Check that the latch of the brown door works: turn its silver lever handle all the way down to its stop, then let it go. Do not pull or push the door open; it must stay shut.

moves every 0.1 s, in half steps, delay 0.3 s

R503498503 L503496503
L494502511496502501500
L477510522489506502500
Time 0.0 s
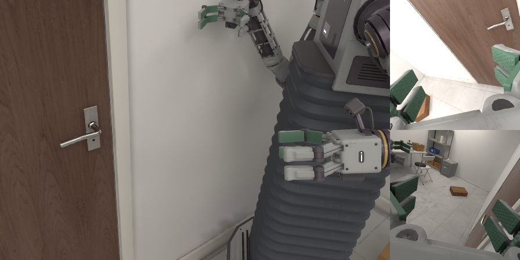C531 R523562497460517410409500541112e609628570 L545581372403522513520533592112e668613423

L455520539481510504500
L437528554474514505500
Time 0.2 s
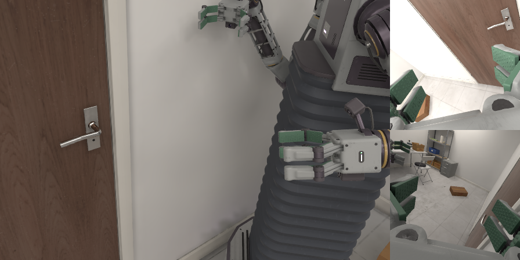C531 R523562497460517410409500541112e609628570 L544581373403522514521534592112e668613424

L427534564470516506500
L424536565470516506500
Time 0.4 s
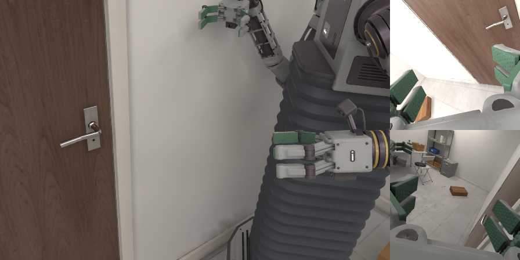C531 R523562498460517410409500541112e609628570 L539584376404522516523540589112e666614423

L424534565470516508500
L424534565468516507500
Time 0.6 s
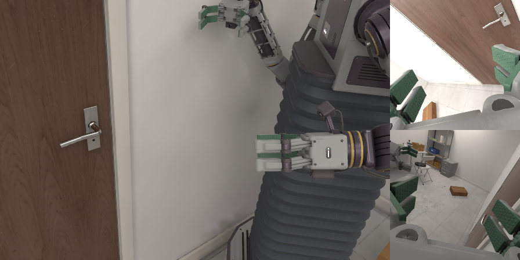C531 R523562498460517410409500541112e609628570 L531588382404522519527549583112e663616422

L426536566468516505500
L426536566468518505500
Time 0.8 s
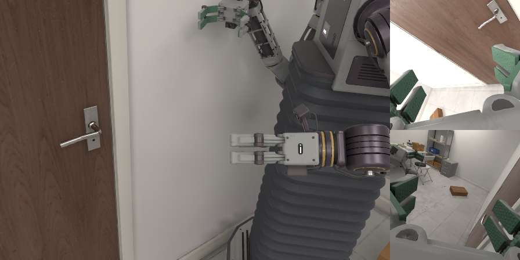C531 R523562498460517410409500541112e609628570 L523592389405521522531559575112e660618421

L424536565468518505500
L424536565470516506500
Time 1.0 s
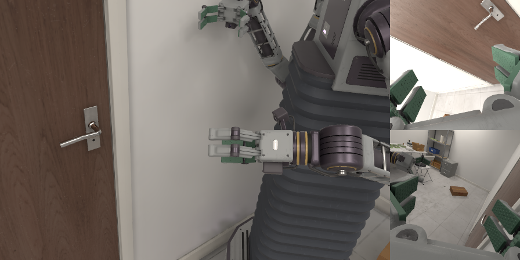C531 R523562497460517410409500541112e609628570 L515596396406522525533568566112e655619419

L424536565470516506500
L424536565468516505500
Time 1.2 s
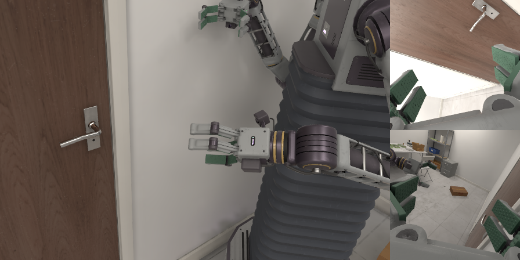C531 R523562497460517410409500541112e609628570 L506600402407523529536575555112e650620416

L424536565468516505500
L426536566468516505500
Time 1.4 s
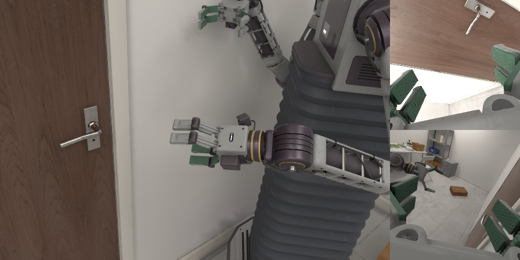C531 R523562497460517410409500541112e609628570 L498604409408524532537582545112e644621413

L424536565468516507500
L425536563470516508500
